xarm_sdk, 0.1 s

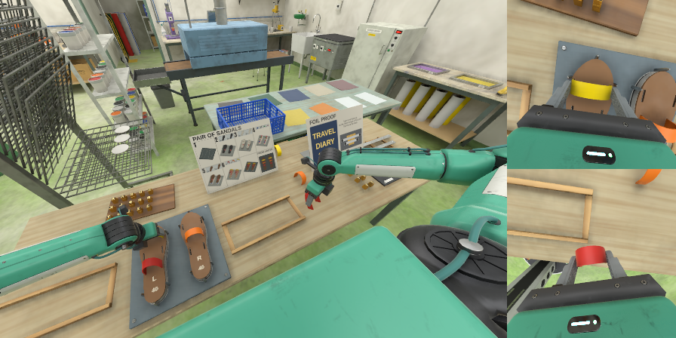R 397 -411 941, 0 0 -100, 34 -94 0, 54. L 530 236 864, 34 1 -94, 3 -100 0, 78. Base. Head -23 46. Camera 129 -32 1523, 64 -27 -72, -39 -92 0
right.set_servo_cartesian([397.0, -411.0, 940.5, -179.8, 0.0, 20.1])
right.set_gripper_position(419)
left.set_servo_cartesian([530.1, 235.9, 864.2, -179.9, -19.8, 1.7])
left.set_gripper_position(602)
base.move(0.0, 0.0, 0.0)
head.move(-22.8, 45.8)

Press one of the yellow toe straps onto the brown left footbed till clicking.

right.set_servo_cartesian([396.9, -411.0, 940.6, -179.8, 0.0, 20.0])
right.set_gripper_position(349)
left.set_servo_cartesian([530.1, 235.8, 858.5, -179.9, -19.8, 1.7])
left.set_gripper_position(539)
base.move(0.0, 0.1, 0.0)
